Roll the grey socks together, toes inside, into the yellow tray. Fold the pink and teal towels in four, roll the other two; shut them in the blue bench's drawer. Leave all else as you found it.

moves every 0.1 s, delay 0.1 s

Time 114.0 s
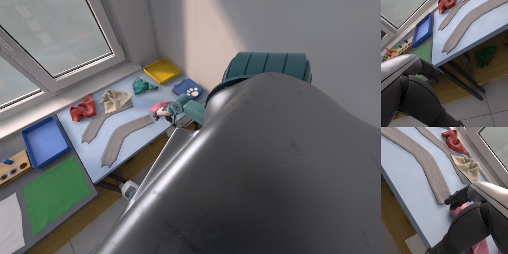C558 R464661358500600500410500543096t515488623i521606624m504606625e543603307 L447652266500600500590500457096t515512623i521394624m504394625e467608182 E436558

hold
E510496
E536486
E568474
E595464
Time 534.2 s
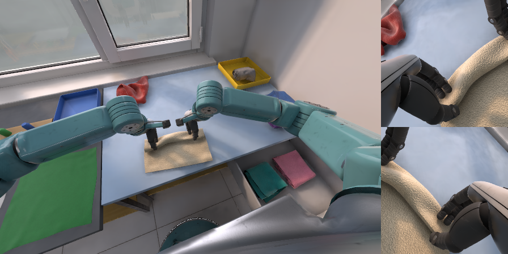C554 R501612322505595470467530590024t515527624i521566625m504567625e579572309 L464613312512595471523469408024t515473625i521434625m504434625e402559264 E480554

hold
R500497499500502500500 L500496500500502500500
R500493500500503500500 L499492501500503500500
R498491504500503500500 L497491506500503500500
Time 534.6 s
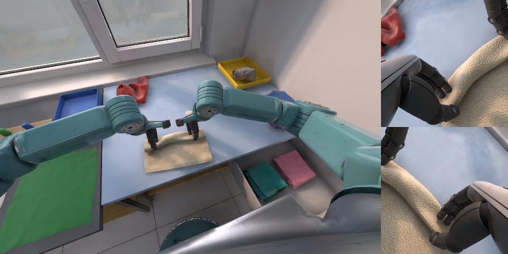C554 R501612322505595470468530590024t515527624i521566625m504567625e579572309 L465612312512595471522469408024t515473625i521434625m504434625e402558264 E480554

R496493509500503500500 L495494511500503500500
R495499513 L495499514
R494504514500501500500 L495504514
R496510510 L497510510
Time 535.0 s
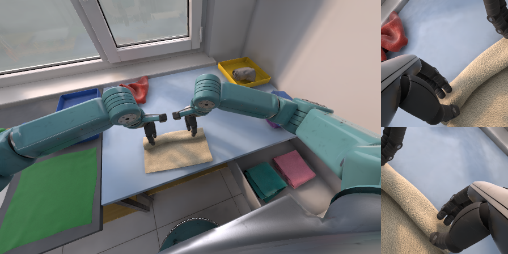C554 R499610326504595469472530591024t515527624i521566625m504567625e577571310 L463610316511595471519469407024t515473625i521434625m504434625e402557265 E480554

R498515505 L498515505
R500515501 L499515502
R500511500 L500511500
R500506500 L500506499i500499500
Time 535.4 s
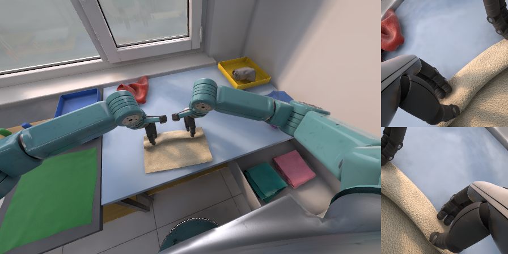C554 R499615328504595469472530591024t515527624i521566625m504566625e576573309 L462615319511595471519469407023t515473625i521435625m504435625e403559265 E480554

hold
Lm500498501
Ri500502500m500502501 Lm500497501
Ri500503501 Li501497501
R501501499m500503502 L500502499
R501498498499501500500i500503501e501496503 L500499500499501500500m500496502
R501494498i500503501 L499495501499502500500i500497501
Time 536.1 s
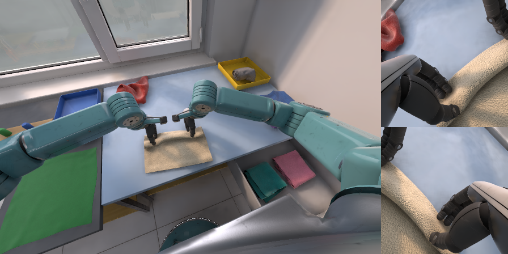C554 R498615328503595470472530591023t515527624i521565625m504565625e576573309 L462615319511595471519470407023t515473625i521435625m504435624e403559265 E480554

R501490498499502500500 L499490502499502500500i500497501
R500488501500502500500i500501500 L498488505500502500500
R497491505500502500500i500499499m500499499 L497490508i500501500m500501500
R496496509 L496496511500501500500m500502499e501493503
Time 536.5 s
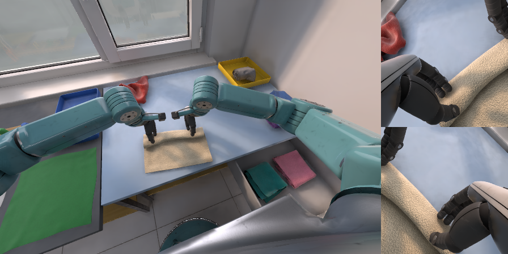C554 R499611327503595469474530592026t515527624i521568626m504568626e576571310 L461612320510595470516469406026t515473625i521432626m504432626e403557265 E480554

R496501511 L495501512
R497506508 L496506509
R499511504 L499511504
R500512501 L500513501
